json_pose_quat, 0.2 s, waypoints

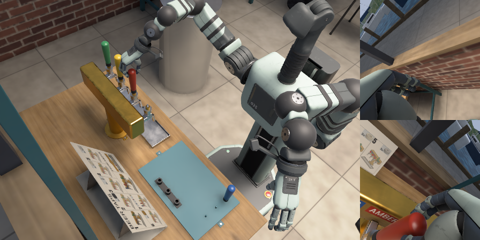R 472 -411 378, -1 0 -100, 95 -31 -1, 25, tips 12 19 104, 20 57 106, 5 57 105, -9 35 48. L 498 301 543, 1 0 -100, -66 -75 -1, 81, tips 13 10 103, 18 -89 104, 3 -89 105, -11 -90 102. Base. Camera 862 337 1237, -39 -43 -81, -80 60 7
{"right": {"position": [0.472, -0.411, 0.378], "rotation": [0.005, -0.809, -0.587, 0.003], "gripper": 0.025, "thumb": [0.012, 0.019, 0.104], "index": [0.020, 0.057, 0.106], "middle": [0.005, 0.057, 0.105], "ring": [-0.009, 0.035, 0.048]}, "left": {"position": [0.498, 0.301, 0.543], "rotation": [0.002, -0.935, 0.353, -0.004], "gripper": 0.081, "thumb": [0.013, 0.010, 0.103], "index": [0.018, -0.089, 0.104], "middle": [0.003, -0.089, 0.105], "ring": [-0.011, -0.090, 0.102]}, "base": [0.000, 0.000, 0.000]}

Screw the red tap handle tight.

{"right": {"position": [0.473, -0.411, 0.378], "rotation": [0.004, -0.931, -0.366, 0.000], "gripper": 0.010, "thumb": [0.015, 0.033, 0.101], "index": [0.019, 0.049, 0.104], "middle": [0.005, 0.053, 0.103]}, "left": {"position": [0.498, 0.301, 0.542], "rotation": [0.001, -0.935, 0.353, -0.004]}}
